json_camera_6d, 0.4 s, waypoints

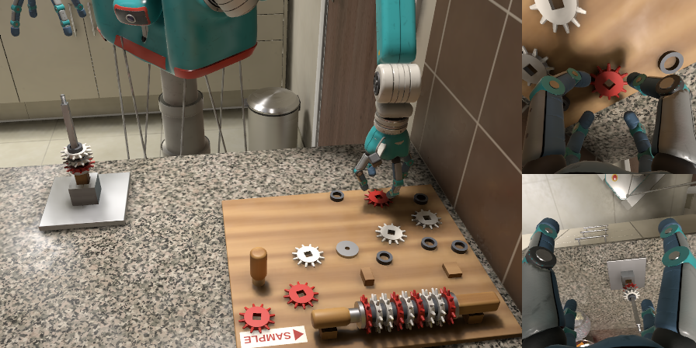R -430 -311 1089, 0 81 59, 71 41 -57, 126, tips 0 -73 123, 72 0 123, 0 72 123, -72 0 123. L 237 15 1053, 1 80 59, -95 20 -25, 57, tips 0 35 123, 35 0 123, 0 -35 123, -35 0 123. Base. Camera 1568, 0 -81 -59
{"right": {"position": [-0.430, -0.311, 1.089], "rotation": [0.704, -0.420, 0.572, 0.710, 0.415, -0.570], "gripper": 0.126, "thumb": [0.000, -0.073, 0.123], "index": [0.072, 0.000, 0.123], "middle": [0.000, 0.072, 0.123], "ring": [-0.072, 0.000, 0.123]}, "left": {"position": [0.237, 0.015, 1.053], "rotation": [0.319, 0.561, -0.764, -0.948, 0.195, -0.253], "gripper": 0.057, "thumb": [0.000, 0.035, 0.123], "index": [0.035, 0.000, 0.123], "middle": [0.000, -0.035, 0.123], "ring": [-0.035, 0.000, 0.123]}, "base": [0.000, 0.000, 0.000]}

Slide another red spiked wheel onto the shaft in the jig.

{"right": {"position": [-0.430, -0.311, 1.089], "rotation": [0.704, -0.420, 0.573, 0.710, 0.414, -0.570], "gripper": 0.126, "thumb": [0.000, -0.073, 0.123], "index": [0.072, 0.000, 0.123], "middle": [0.000, 0.072, 0.123], "ring": [-0.072, 0.000, 0.123]}, "left": {"position": [0.237, 0.043, 1.072], "rotation": [0.335, 0.558, -0.760, -0.942, 0.205, -0.264], "gripper": 0.057, "thumb": [0.000, 0.035, 0.123], "index": [0.036, 0.000, 0.123], "middle": [0.000, -0.035, 0.123], "ring": [-0.035, 0.000, 0.123]}, "base": [0.000, 0.000, 0.000]}
